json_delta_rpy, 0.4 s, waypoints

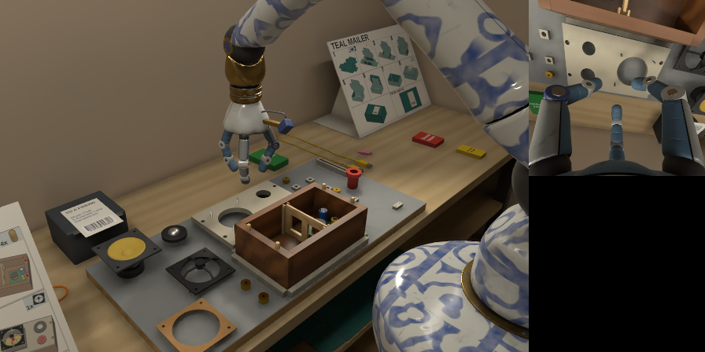R 592 8 140, -1 1 -100, 31 95 0, 49, tips 0 -33 146, 28 16 146, -28 16 146. Base. Camera -30 545 584, 64 -60 -49, -68 -73 0

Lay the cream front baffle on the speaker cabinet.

{"arm": {"position": {"x": 32.2, "y": -16.7, "z": -31.0}, "rotation": {"roll": -0.2, "pitch": -0.2, "yaw": 3.8}, "grip": 0.44, "thumb": {"thumb_x": 0.0, "thumb_y": -7.9, "thumb_z": 0.0}, "index": {"index_x": 7.4, "index_y": 4.4, "index_z": 0.0}, "middle": {"middle_x": -7.4, "middle_y": 4.6, "middle_z": 0.0}}, "base": {"forward": -0.1, "left": 0.1, "turn_left": 0.0}}
